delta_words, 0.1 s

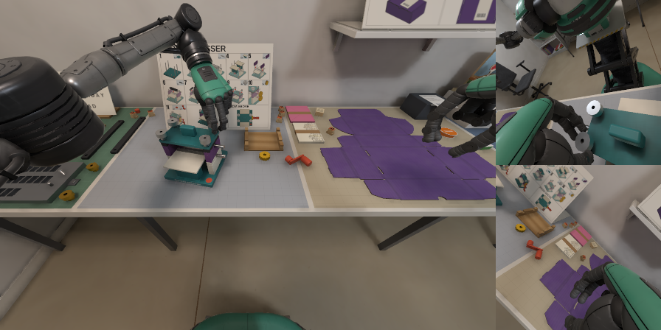R 338 175 224, 0 100 0, -20 0 98, 24, tips 15 27 125, 23 66 126, 6 67 126, -10 41 66, -21 39 59. L -91 245 386, 2 100 -1, -56 2 83, 25, tips 17 -26 125, 24 -67 126, 5 -64 126, -10 -43 56, -22 -42 51. Base. Head 0 32. Camera 389, 0 72 69, 100 0 0

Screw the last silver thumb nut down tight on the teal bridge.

R right 0 open 1t500500500i500500500r500500500l500500499 L right 0 tipaway 0 open 10t498505499i500496500m501494500r500502506l501502505 B500500500 E501500
